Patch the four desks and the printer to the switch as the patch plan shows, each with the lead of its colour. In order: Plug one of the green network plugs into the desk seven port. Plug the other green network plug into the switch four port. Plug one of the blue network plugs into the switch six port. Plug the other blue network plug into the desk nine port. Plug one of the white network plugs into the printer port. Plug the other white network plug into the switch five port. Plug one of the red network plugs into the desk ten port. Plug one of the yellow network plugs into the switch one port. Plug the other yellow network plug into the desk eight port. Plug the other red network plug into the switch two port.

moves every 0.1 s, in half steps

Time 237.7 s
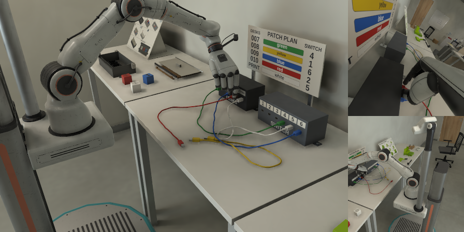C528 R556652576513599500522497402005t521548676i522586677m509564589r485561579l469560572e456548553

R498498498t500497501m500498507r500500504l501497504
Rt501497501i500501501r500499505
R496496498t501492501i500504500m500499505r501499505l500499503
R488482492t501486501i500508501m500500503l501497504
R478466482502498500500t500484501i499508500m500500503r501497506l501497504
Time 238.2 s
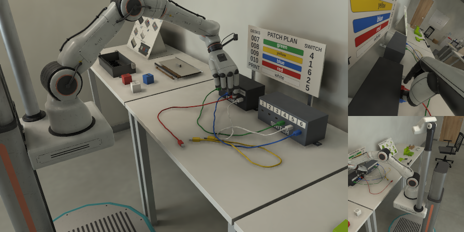C528 R555650575513599500522497402014t522541676i522591678m509562595r486560585l469557577e455547553

R468450468502494498500r500497506l502497505
R464444458502488498500t500498500m499500503l501500502
R466446458504478500500t500503500m499500503r499500503l501500502
R470456462504468500500t500504500m500500503r499500503l500501502
R476468466502464498500t500503500m500500503
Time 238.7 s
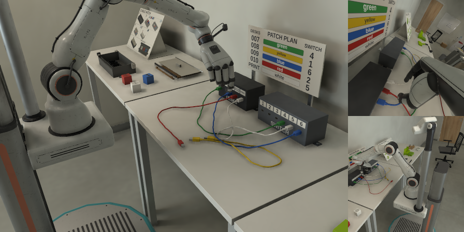C528 R547638567514599506538500407024t522534677i521598678m509561600r486557592l470554582e442529541

R478474464502464494500m500500503r500500502l500501502
R482478462502466492500m500500503
R482480462502466490500m500500503
R484482464500466490500m500501503
R486484466500466490500
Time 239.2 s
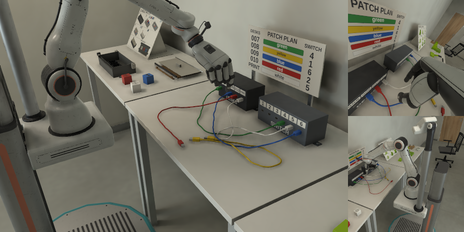C528 R542632558518598513567498426023t522535677i521598678m509561604r486557594l470555584e427518529

R488488466500466488500
R488490464500466488500
R486492464500466490500
R486492464500464490500
R488494466500464492500
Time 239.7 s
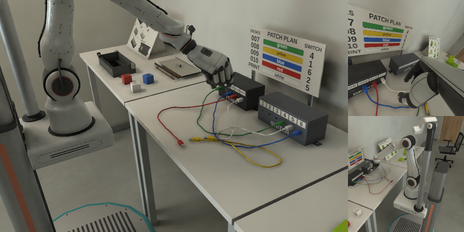C528 R539630549521596519587490452023t522535677i521598678m509562605r486557594l470555584e415513519

R488494466500466494500
R488494466500466494500
R488496464500464496500
R488498466500464498500
R488498468498464500500
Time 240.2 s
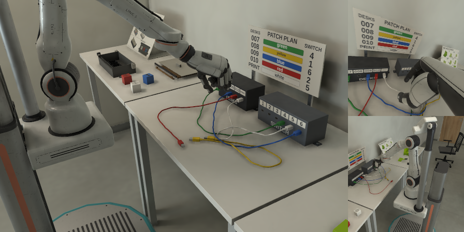C528 R536629541517595526598487485023t522535677i521598678m509562605r486557594l470555584e410512514

R488498468496464504500
R490500468496466506500
R490502468496466508500
R490502470494464508500
R492502470492466510500
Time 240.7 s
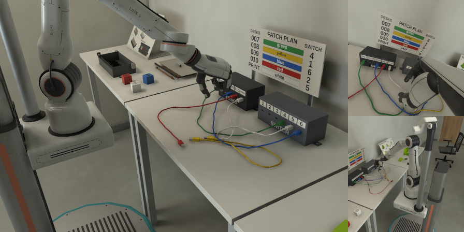C528 R532630532503597525598492519023t522535677i521598678m509562605r486557594l470555584e413512511

R492502472492466510500
R494502474492466510500
R494506476492466512500
R494508476490466514500
R494508478490468512500
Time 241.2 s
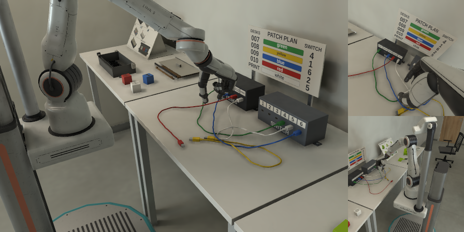C528 R529632525486598515587505549023t522535677i521598678m509562605r486557594l470555584e423515508

R494508478490468512500
R496510480490466512500
R496512482490466514500
R494514484490466514500
R494516486490466512500
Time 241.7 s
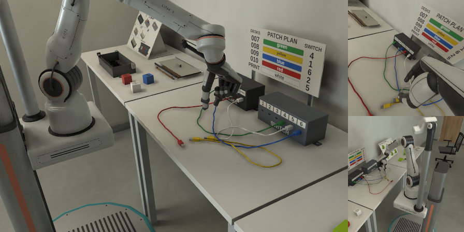C528 R527635518473596499566519573023t522535677i521598678m509562605r486557594l470555584e435520506

R494518486490466510500
R496520488490468510500
R496522490492466512500
R496526492492464510500
R498530492492466508500
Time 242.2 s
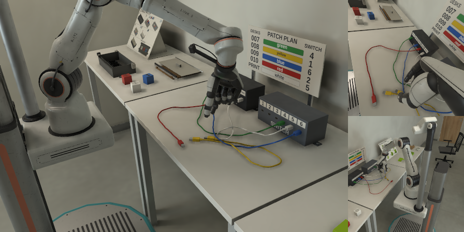C528 R526641514467592481537531588023t522535677i521598678m509562605r486557594l470555584e447527506

R500530496494468506500
R502530498496470506500
R502526500498476504500
R502520500498482502500
R502510500
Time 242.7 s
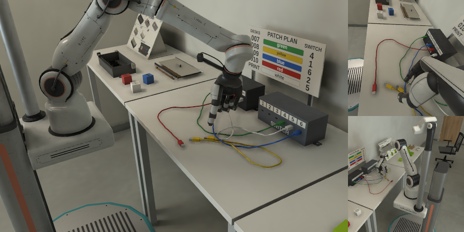C528 R527648513468590470513535593023t522535677i521598678m509562605r486557594l470555584e455533508

hold
hold
hold
hold
R488498498506502496500
R476498496512504492500
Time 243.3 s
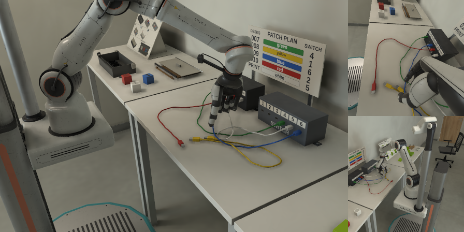C528 R526649513469591471513534593023t522535677i521598678m509562605r486557594l470555584e455533507

R466502492520504488500
R462510488526506486500
R458522484530508484500
R458528482530508484500
R462536482526508486500
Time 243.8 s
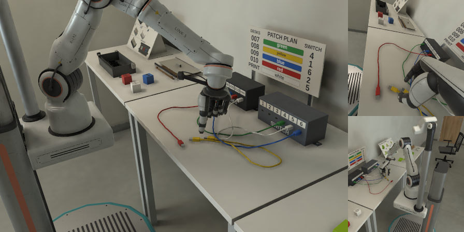C528 R517653511481598494521510597023t522535677i521598678m509562605r486557594l470555584e446527501

R470540486520506488500
R482540492
R490532496
R496518500
R498506500500500500500
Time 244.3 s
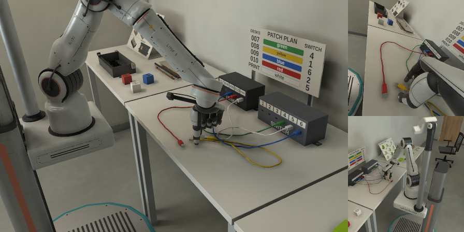C528 R513663510486599504524500597023t522535677i521598678m509562605r486557594l470555584e447528496

hold
hold
hold
R498500502500504500500
R496502504498506500500
R496502504
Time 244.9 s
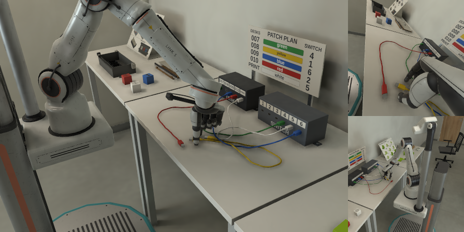C528 R513663510486599503526500596023t522535677i521598678m509562605r486557594l470555584e447528496

R498502502
R500504500
R500504500
R498498500
Rt499500500
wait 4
Rt500503500i500497500
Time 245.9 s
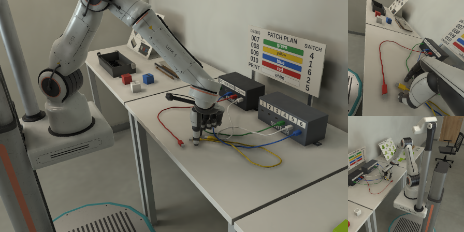C528 R513664510486599503526501596023t521536677i521598678m509562605r486557594l470555584e447528497

R500500502t500505500i500495500
Rt500505500i500495500
R498500500t500505500i500495500
Rt500505500i500495500
Rt500505500i500495500
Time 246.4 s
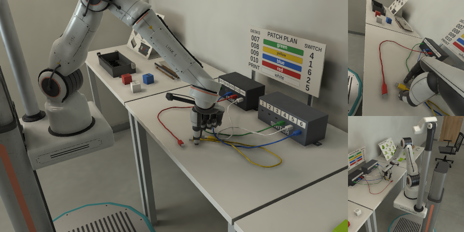C528 R513664510486599503526501596014t522542677i522591678m509562605r486557594l470555584e447528497

Rt500505500i501495500
Rt500505500i501495500
Rt500506500i501495500
Rt500506500i500495500
Rt500506499i500495500
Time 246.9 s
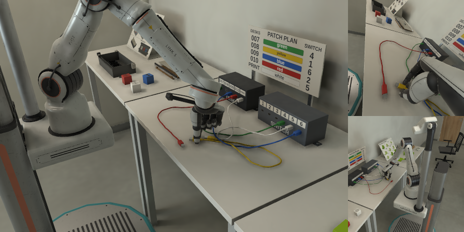C528 R513664510486599503526501596003t522548677i523584678m509562605r486557594l470555584e447528497

Rt499507499i500495500
Rt500506498i501495498
Rt501513495i502488495m500500496r500501496l500501497
Rt502521493i503480492m500499495r500500496l501501496
Rt502522492i503479492r500500496
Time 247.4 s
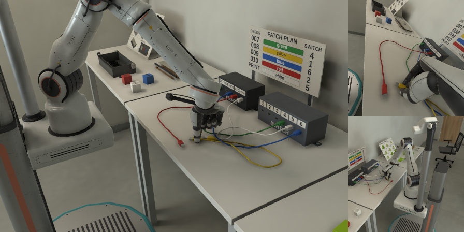C528 R513664510486599503526501596000t522551676i523582678m509562602r486557591l470556582e447528497

Rt502521493m500500495r500500496l501501496
Rm500500495r500500496
Rr500501496l501501497
Rm500500496r500501496l500501497
Rm500500496r500501496l500501497
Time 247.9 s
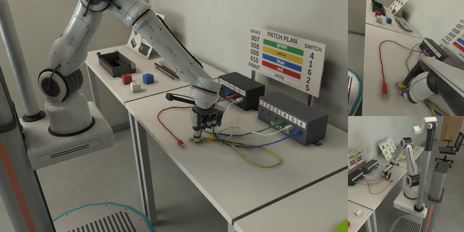C528 R513664510486599503526501596000t522551676i523581678m509562596r486558585l470557577e447528497

R498496502
R500478504m500500496r499501497l500501497
R502458506500502500500
R508448506502512500500m500501497r499502498l500501498
R514450508502524498500
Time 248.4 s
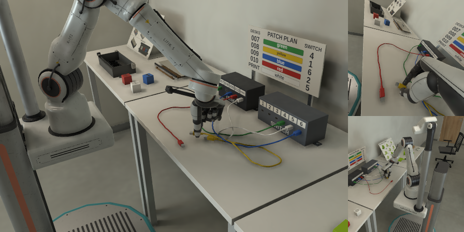C528 R514657511487599504530500595000t522551676i523581678m510562591r486559581l469559573e443525498

R518458506500532498500m500502498r500502498
R518466508500536498500
R520474508502538498500
R522478508502536496500
R522480508502536496500
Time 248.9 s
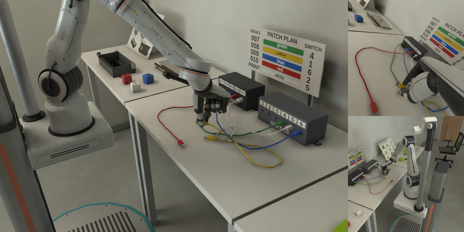C528 R520648513490599509559499581000t522551676i523581678m510564589r486561579l469559572e434520501

R522484510502538496500
R522486510502538496500
R522486510502536494500
R522488510502536494500
R522490510502538494500
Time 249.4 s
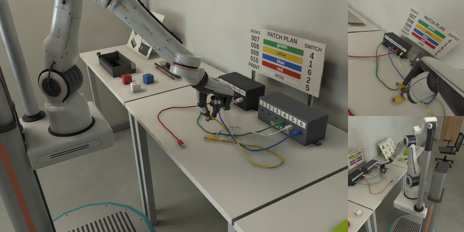C528 R527645516497599513583495555000t522551676i523581678m510564589r486561579l469559572e427517504

R522492510502538496500
R522492510500536496500
R524494510500536496500
R524494512502538496500
R524496512502538496500
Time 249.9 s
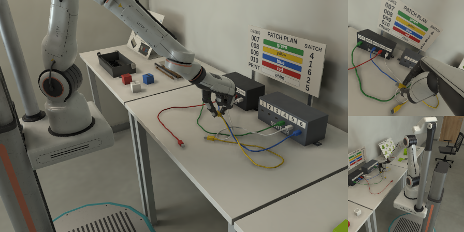C528 R534643519504599515597492522000t522551676i523581678m510564589r486561579l469559572e423515508

R524496512500536496500
R526496512500536498500
R526496514502538498500
R528496514502538498500
R528496512500536500500
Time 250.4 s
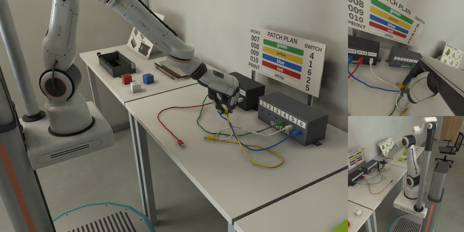C528 R542643522511598514599491487000t522551676i523581678m510564589r486561579l469559572e424515512

R528496512500536500500
R528498514500536500500
R530498514500536502500
R528502514500538502500
R526502514500538502500
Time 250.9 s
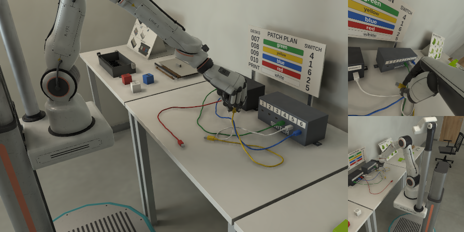C528 R550644525513599511588493453000t522551676i523581678m510564589r486561579l469559572e431518517

R526502514500536502500
R528504516502536504500
R526508516502536504500
R526508514500536502500
R526510514500536502500
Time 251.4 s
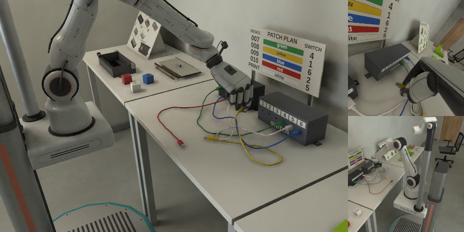C528 R557646529514599507567496426000t522551676i523581678m510564589r486561579l469559572e441523524

R528512514500536504500
R528514512500536504500
R532516512500532502500
R536520514500528500500
R536522516500516500500
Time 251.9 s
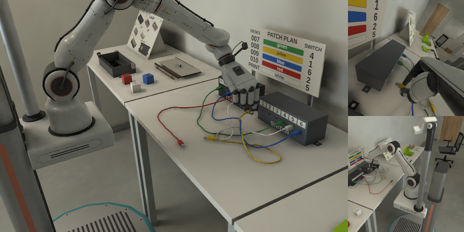C528 R566650532513599504540498408000t522551676i523581678m510564589r486561579l469559572e454535531

R530518516500506500500
R516508510
hold
hold
hold
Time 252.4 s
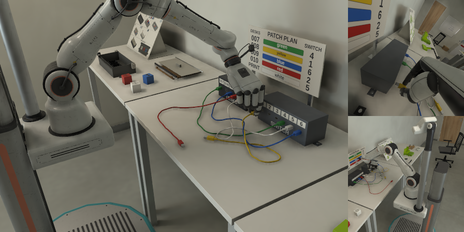C528 R570653535513599503537498407000t522551676i523581678m510564589r486561579l469559572e459539533

hold
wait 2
R502498500
R504498502498500498500
R504500502
R504500504
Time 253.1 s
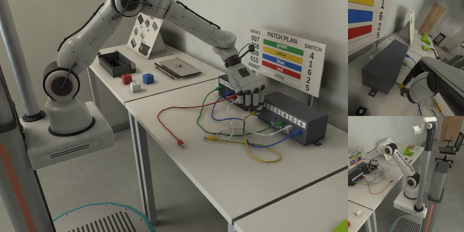C528 R571653535514599502538497407000t522551676i523581678m510564589r486561579l469559572e459540534

R506498502
R506498502
R506498502
R504498504
R504498504
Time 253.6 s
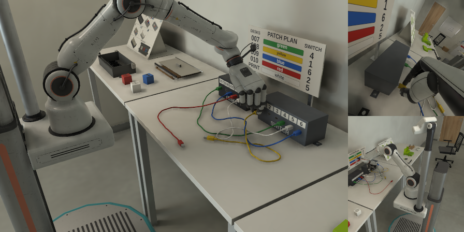C528 R573653536514599502538497407000t522551676i523581678m510564589r486561579l469559572e460542534

R504498502
R506498502
R506498504
hold
R502498502
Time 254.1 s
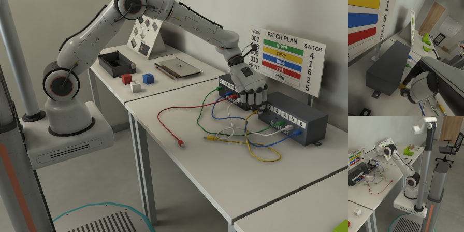C528 R574653536513599502537497407000t520552676i523582678m510564589r486561579l469559572e461543534

hold
hold
R500500500t505520494i504479492
R498500500
R498500500
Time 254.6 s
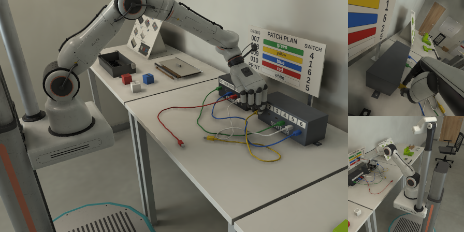C528 R574653536514599502537497407000t521552676i523582678m510564589r486561579l469559572e461542534

hold
hold
R500496500
R500494500
R500494500
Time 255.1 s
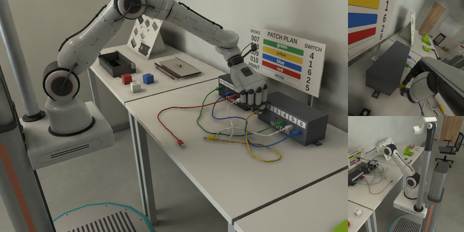C528 R574653536514599502538497407000t521552676i523582678m510564589r486561579l469559572e461542534

hold
R502498502
R502500502
R504500502
hold
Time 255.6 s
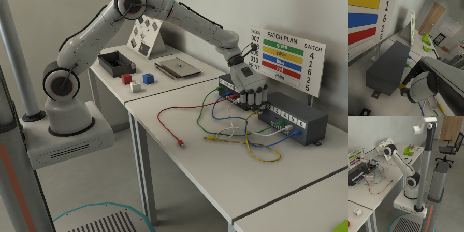C528 R574653536513599502537497407000t521552676i523582678m510564589r486561579l469559572e461543534

hold
hold
Rt505523492i504476490
R502498500500502500500t505527490i504472488
R504498502500508500500t505528489i504471487
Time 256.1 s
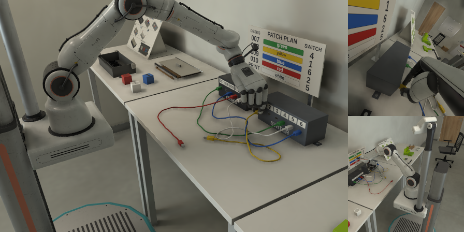C528 R574653537513599502536497407000t520552676i523581678m510564589r486561579l469559572e461543534

R506498504500514500500t506528489i505472488
R508500504500516500500
R512498508500514498500i501470487
R512498510500510498500
R512500510500510498500t511526491
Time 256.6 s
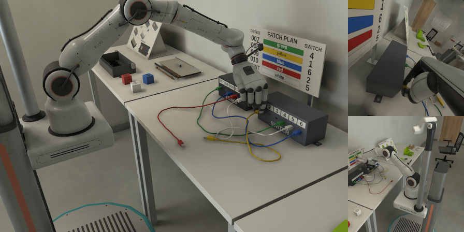C528 R576653537514599500524497403000t516553675i522582678m510564589r486561579l469559572e465548537

R512502506i505471488
R514500508t514526490
R510500504502500500500
hold
Rt508527490
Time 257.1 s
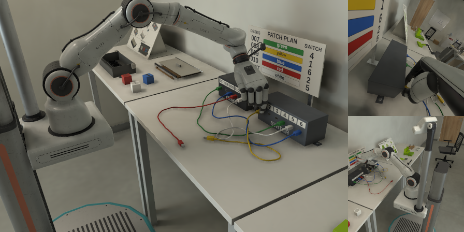C528 R577653538513599500522497402000t516553675i523582678m510564589r486561579l469559572e466550537

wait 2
R504498500
R500498498500500500500
R498498498
R496498498
hold
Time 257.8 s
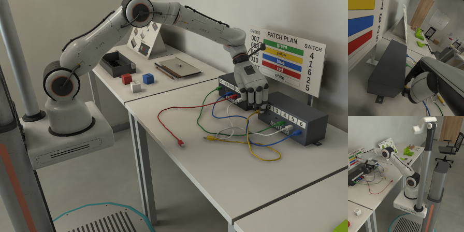C528 R576653538513599500521497402000t517553676i523582678m510564589r486561579l469559572e466550537

hold
R496498496
R494498496
hold
R496498496500502500500
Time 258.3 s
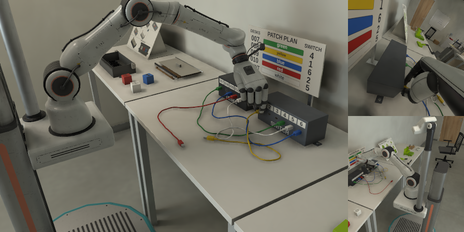C528 R576653538513599500522497402000t518553676i523581678m510564589r486561579l469559572e465549537

hold
hold
R498496498t503514496i502486495
R500494500t500501500i500500501
Rt500499500i500501500
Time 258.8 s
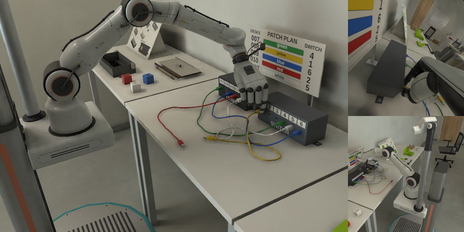C528 R576653538513599500521497402000t517551676i523582678m510564589r486561579l469559572e466549537

R500494498t501499500i500501500
R500492498t501498499i500501499
R500490498t501498499i500502499
Rt502495500i499505500m500498506r500500504l501498505
R498498500t503495501m500499506r500498505l500498505
